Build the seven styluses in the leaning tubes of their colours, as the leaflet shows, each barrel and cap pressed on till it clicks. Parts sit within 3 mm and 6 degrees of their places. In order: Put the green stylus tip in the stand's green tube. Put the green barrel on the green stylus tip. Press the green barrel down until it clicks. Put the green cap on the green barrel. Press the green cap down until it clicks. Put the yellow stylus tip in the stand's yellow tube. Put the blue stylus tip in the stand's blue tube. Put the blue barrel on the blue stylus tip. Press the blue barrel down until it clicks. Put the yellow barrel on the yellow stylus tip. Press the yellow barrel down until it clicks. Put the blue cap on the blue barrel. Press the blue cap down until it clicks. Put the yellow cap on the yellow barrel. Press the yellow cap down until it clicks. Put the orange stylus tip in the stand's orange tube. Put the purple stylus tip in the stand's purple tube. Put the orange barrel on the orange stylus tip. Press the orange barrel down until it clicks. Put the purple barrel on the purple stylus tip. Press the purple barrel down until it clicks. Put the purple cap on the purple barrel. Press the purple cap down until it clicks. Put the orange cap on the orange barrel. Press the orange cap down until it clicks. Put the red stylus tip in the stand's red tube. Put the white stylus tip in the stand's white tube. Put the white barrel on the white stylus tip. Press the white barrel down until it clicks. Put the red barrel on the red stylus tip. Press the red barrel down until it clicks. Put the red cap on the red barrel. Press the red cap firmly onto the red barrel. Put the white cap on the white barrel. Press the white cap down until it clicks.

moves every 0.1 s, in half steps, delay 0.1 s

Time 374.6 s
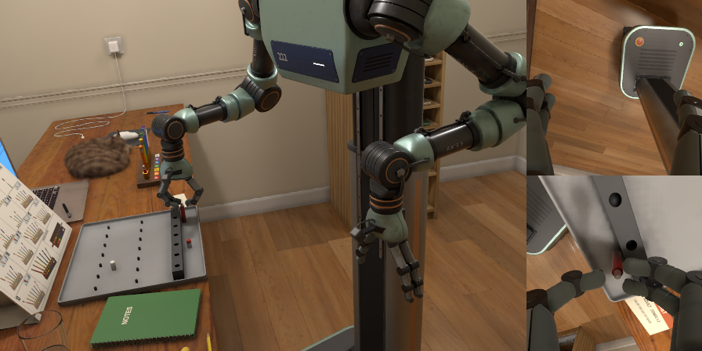C523 R426655564500600500401500516016t500483630i512516631m488515631e488589613 L545646454500600500450500587126t500575645i512426647m488426647e618570480

R502520500
hold
hold
Rt500505500i500496500m500496500
Rt500506500i500495500m500495500
R500500500i500495500m500495500
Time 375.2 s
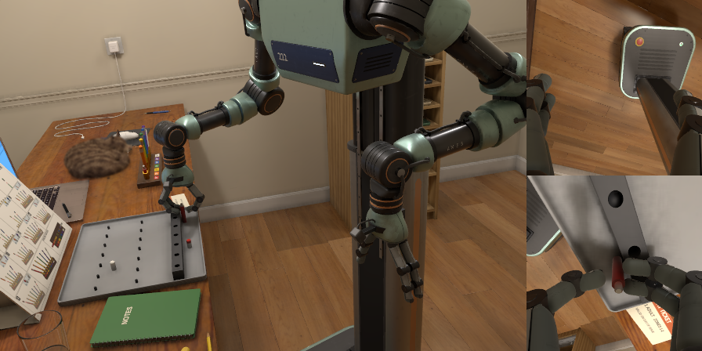C523 R426659564500600500401500516015t500484630i512516631m488515631e490591610 L545646454500600500450500587126t500575645i512426647m488426647e618570480

Rt500504500i500495500m500495500
Rt500503500i500495500m500495500
Rt500503500i500495500m500495500
Rt500499500i500499500m500499500
Rt500501498i500499498m500499498
